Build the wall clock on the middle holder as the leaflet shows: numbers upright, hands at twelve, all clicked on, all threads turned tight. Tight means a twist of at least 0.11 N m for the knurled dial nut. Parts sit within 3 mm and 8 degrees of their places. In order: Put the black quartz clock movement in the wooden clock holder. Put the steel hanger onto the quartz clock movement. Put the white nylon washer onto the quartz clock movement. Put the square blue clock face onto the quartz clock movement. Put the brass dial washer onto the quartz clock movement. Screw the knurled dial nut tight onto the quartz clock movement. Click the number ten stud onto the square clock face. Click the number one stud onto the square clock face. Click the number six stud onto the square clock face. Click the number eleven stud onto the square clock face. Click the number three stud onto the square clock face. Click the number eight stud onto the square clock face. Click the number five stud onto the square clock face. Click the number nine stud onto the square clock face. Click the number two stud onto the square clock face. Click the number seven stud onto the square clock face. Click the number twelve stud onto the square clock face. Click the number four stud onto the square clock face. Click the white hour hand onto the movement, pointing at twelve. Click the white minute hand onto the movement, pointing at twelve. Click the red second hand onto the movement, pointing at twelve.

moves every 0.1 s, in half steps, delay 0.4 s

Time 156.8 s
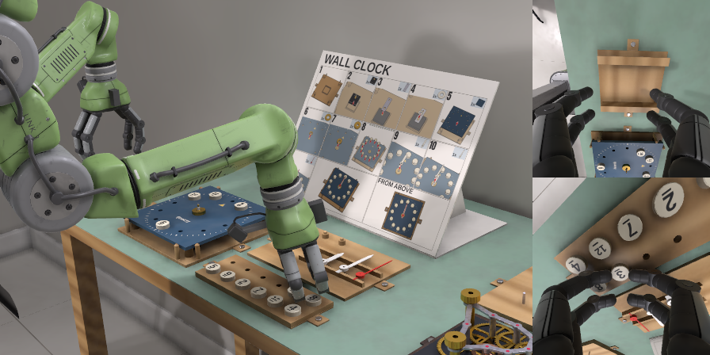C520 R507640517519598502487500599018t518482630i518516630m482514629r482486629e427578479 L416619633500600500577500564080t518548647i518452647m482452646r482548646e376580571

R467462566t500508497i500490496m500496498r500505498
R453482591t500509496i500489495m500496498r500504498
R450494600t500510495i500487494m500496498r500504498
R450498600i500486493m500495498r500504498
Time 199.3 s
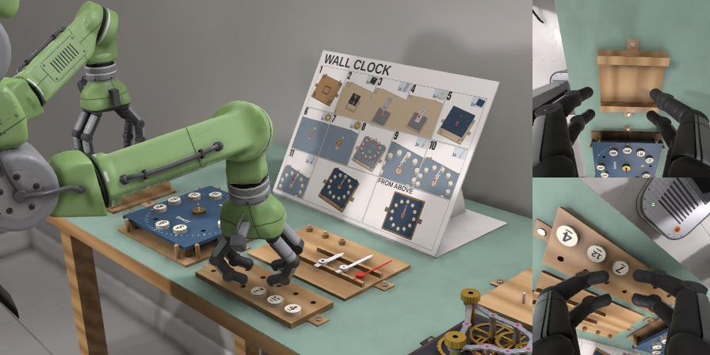C520 R489637522504598519403500523028t518478631i518522630m482522630r482479631e418576475 L416619633500600500577500564080t518548647i518452647m482452646r482548646e376579571

R499502497500498500500
hold
hold
hold
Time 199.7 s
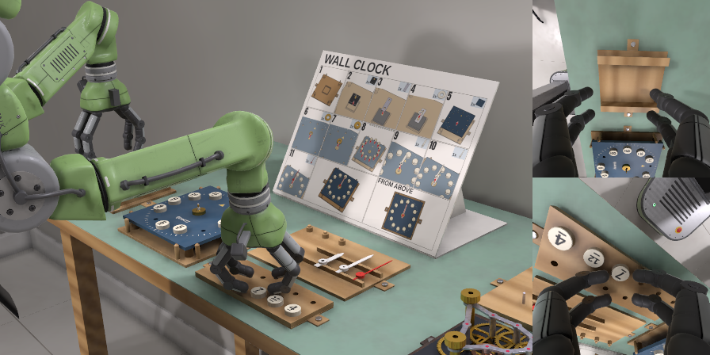C520 R489640522504598518403500523028t518478631i518522630m482522630r482479631e418576475 L416619633500600500577500564080t518548647i518452647m482452646r482548646e376579571

Rt500506500i500495500m500495500r500505500
R498498499
Rr500505500
Rt500503500i500495500m500495500r500505500
Rt500498500i500499500m500500501r500501500
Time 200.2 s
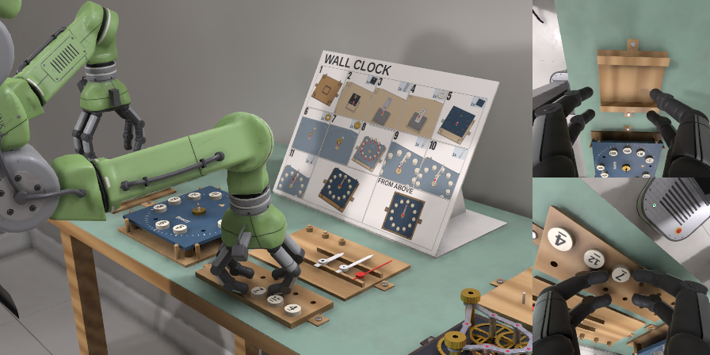C520 R489640521504598518402500522028t518478631i518522630m482522630r482479631e418576475 L416619633500600500577500564080t518548647i518452647m482452646r482548646e376579571

Rt500501498i500495498m500496498r500504498
R498494499t500503497i500493497m500495497r500505497
R500482500i500494498m500495498
R495462504t500504499m500496499r500504499
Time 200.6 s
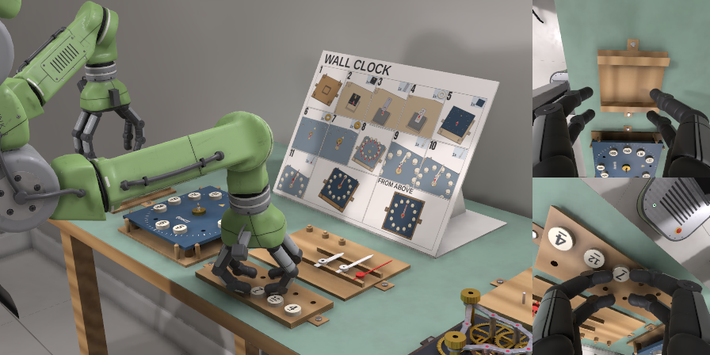C520 R489640522504598518402500522019t518483631i518518631m482516630r482485631e418576475 L416619633500600500577500564080t518548647i518452647m482452646r482548646e376579571

R488442514t500505498i500493497m500497499r500503499
R472444537t500506498i500492496m500496499r500504499
R452462567t500507498i500490496m500496499r500504499
R436484588t500508497i500489495m500496499r500505499
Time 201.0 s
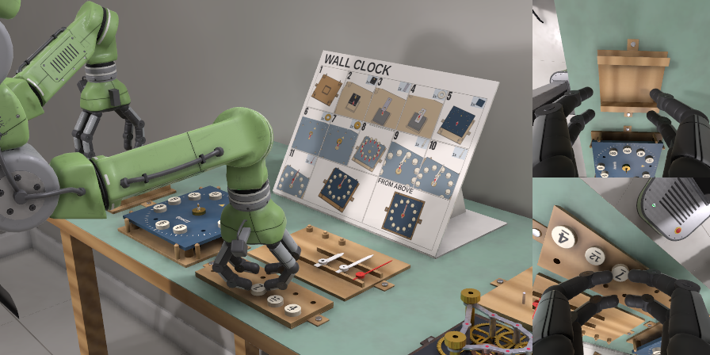C520 R489638522504598518402500522018t518483630i518516630m482511628r482489628e418576475 L416619633500600500577500564080t518548647i518452647m482452646r482548646e376579571

R432496595t500509496i500487494m500496498r500505498
R433500598i500486493m500495498
R433500598502502501500t500509495i500485493r500505498
R430500598t501510494i500485492m500494497r500505497
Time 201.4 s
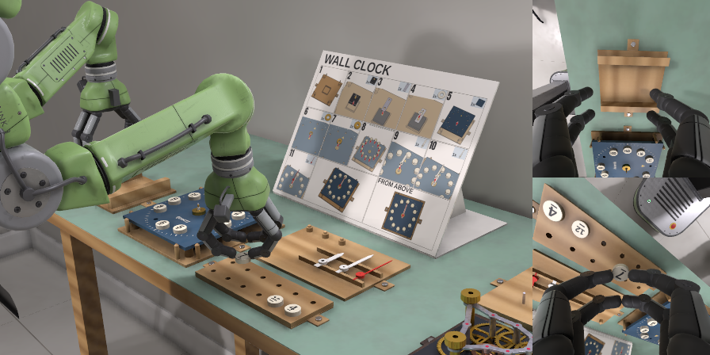C520 R482628532504598518402500522017t518483631i518516631m482508627r482493627e419575473 L416619633500600500577500564080t518548647i518452647m482452646r482548646e376579571

R429500596m500495497
R431500597t500508495i500488494m500498499r500502499
R433498598t500506496i500490495m500500501r500499500
R433498598t499505497i500492496m500501501r500498501
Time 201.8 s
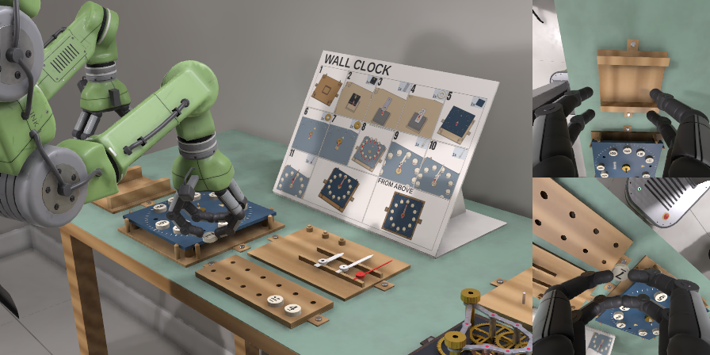C520 R468628552505598518403501523017t518483632i518516631m482507627r482494627e425576474 L416619633500600500577500564080t518548647i518452647m482452646r482548646e376579571

R433500593i500493497m500502501r500497501
R444500578t500504498i500494498m500503501
R459502560i500495498m500503501r500498501
R475506536t500503498r500498501
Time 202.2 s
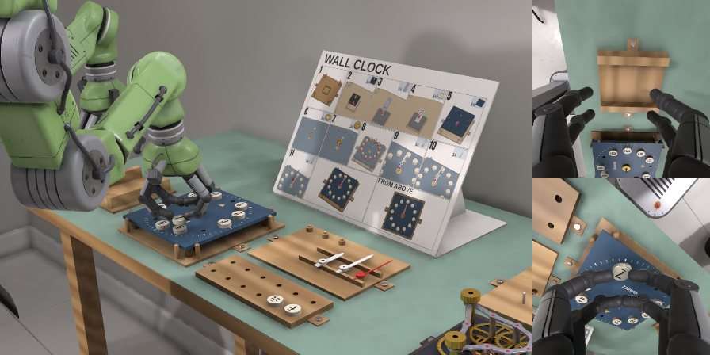C520 R454628572505598518403501523017t519483632i518516631m482507628r482493628e430577485 L416619633500600500577500564080t518548647i518452647m482452646r482548646e376579571

R488512514m500502501
R497512501m500501500
R500510496t500505497i500492496m500498499r500502499
R502506497t500507497i500490495m500495498r500504498
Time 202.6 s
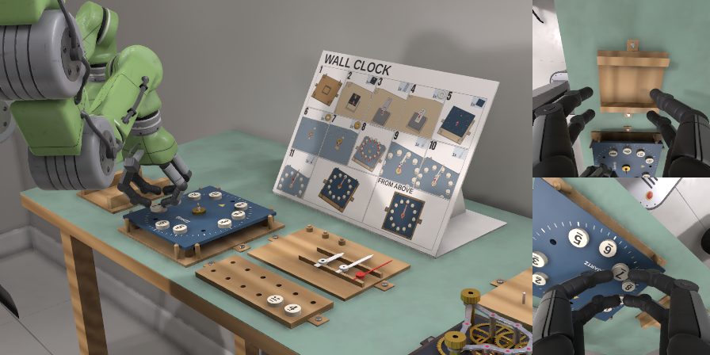C520 R444629587505598518403501523017t518483632i518516632m482510629r482491629e431575498 L416619633500600500577500564080t518548647i518452647m482452646r482548646e376579571

Rt500508496i500488494m500494497r500506497
hold
Rt501507496i500489494m500499499r500502499
Rt501505497i500491495m500501500r500499500
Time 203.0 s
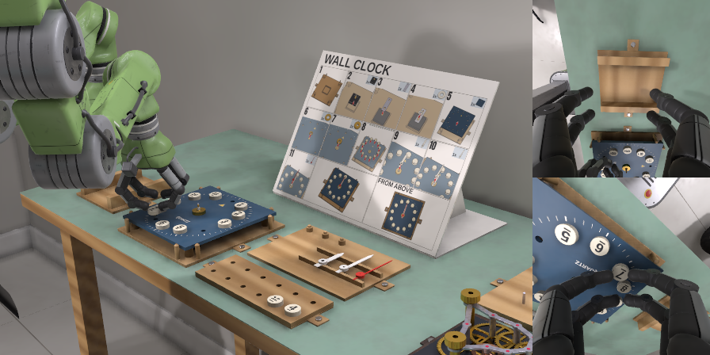C520 R443631588504598518403500523017t518483631i518516632m482510629r482491629e431575500 L416619633500600500577500564080t518548647i518452647m482452646r482548646e376579571

R499500497500504500500t500504498i500493497m500503502r500497502
R500502496500510500500i500494497
R500506496501512498500t500503498i500495497m500503501
R500508496m500502501r500498501
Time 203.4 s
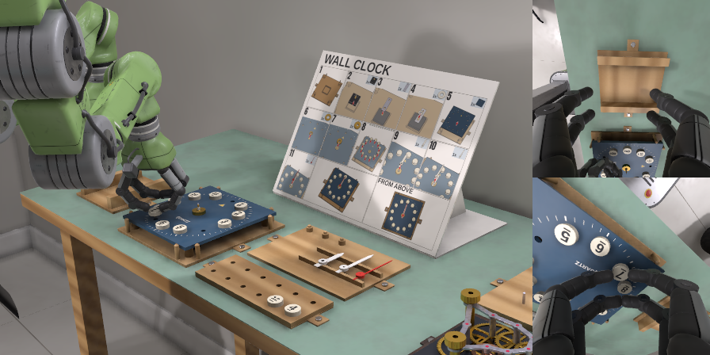C520 R443631588504598518403500523017t518483632i518516632m482507628r482494627e431575500 L416619633500600500577500564080t518548647i518452647m482452646r482548646e376579571

R499508497i500495498r500498501
R499506497r500499500
R501504498t500506497i500492496m500497498r500502498
Rt500507497i500490495m500495498r500505498
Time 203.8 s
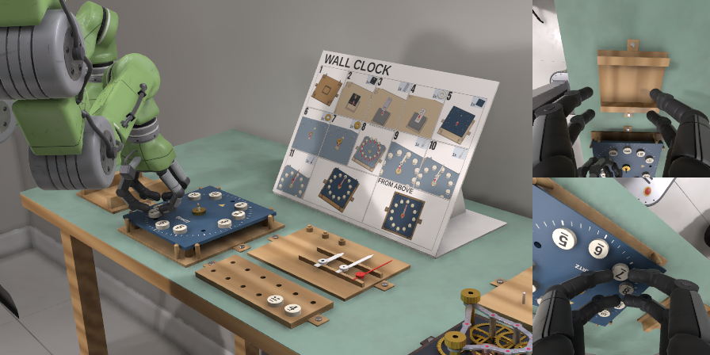C520 R443632587506598518404501529017t518483632i518516632m482510629r482491629e431576499 L416619633500600500577500564080t518548647i518452647m482452646r482548646e376579571

Rt500507496i500489494m500495497r500505497
Ri500488494m500496498r500504498
Rt500506497i500490495m500499500r500501500
R499504497t499512493i500481489m500491495r500509495
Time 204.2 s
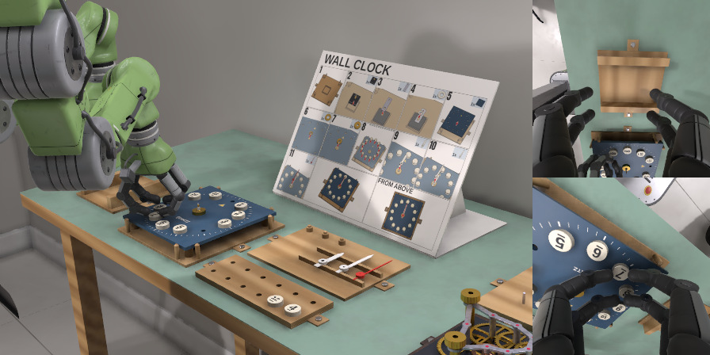C520 R443634587506598518404501529017t519483631i518516632m482510629r482491629e431576499 L416619633500600500577500564080t518548647i518452647m482452646r482548646e376579571

R499514495t499521486i500470477m500480485r500520485
R499524493t500525482i500465471m500476479r500524479
R500532491t501526481i500464470m500475478r500525479
R500534491499500502500t502526480i500463471m500474478r500525478
Rr500526478
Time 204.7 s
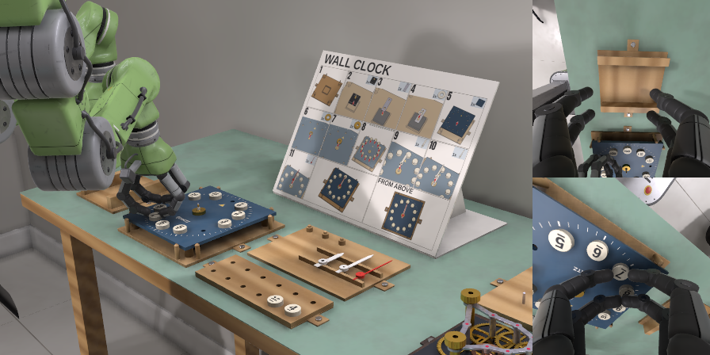C520 R443634587506598518404501529017t518483632i518516631m482506628r482494627e431576499 L416619633500600500577500564080t518548647i518452647m482452646r482548646e376579571

Rt502526480i500462470m500473477r500526477
R500532491
Rt502527480i500461469m500473475r500527475
R499526493t501515491i500476487m500484489r500516489
